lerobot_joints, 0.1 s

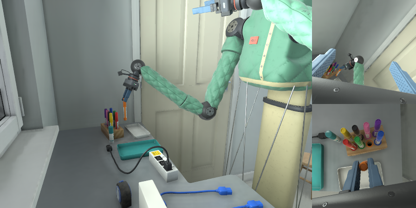R joints 24 -7 18 107 -3 -104 154, 806 -338 206, 43 5 -90, 13 -99 0, 16. L joints 49 51 -31 144 61 -43 -132, 579 78 660, 52 -85 -7, -78 -51 36, 110. Torso joints 836. Camera 1083 837 503, -36 -89 -26, -93 38 0
{"right_j1.pos": 23.8, "right_j2.pos": -7.3, "right_j3.pos": 18.4, "right_j4.pos": 107.1, "right_j5.pos": -3.2, "right_j6.pos": -103.6, "right_j7.pos": 153.6, "right_grip.pos": 15, "left_j1.pos": 48.6, "left_j2.pos": 51.3, "left_j3.pos": -30.6, "left_j4.pos": 143.9, "left_j5.pos": 61.0, "left_j6.pos": -43.3, "left_j7.pos": -132.2, "left_grip.pos": 100, "t1.pos": 836.4}

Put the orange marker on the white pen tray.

{"right_j1.pos": 19.0, "right_j2.pos": -8.6, "right_j3.pos": 18.5, "right_j4.pos": 111.6, "right_j5.pos": -2.7, "right_j6.pos": -103.4, "right_j7.pos": 152.9, "right_grip.pos": 8, "left_j1.pos": 48.7, "left_j2.pos": 51.2, "left_j3.pos": -30.7, "left_j4.pos": 143.7, "left_j5.pos": 61.0, "left_j6.pos": -43.3, "left_j7.pos": -132.3, "left_grip.pos": 100, "t1.pos": 836.1}
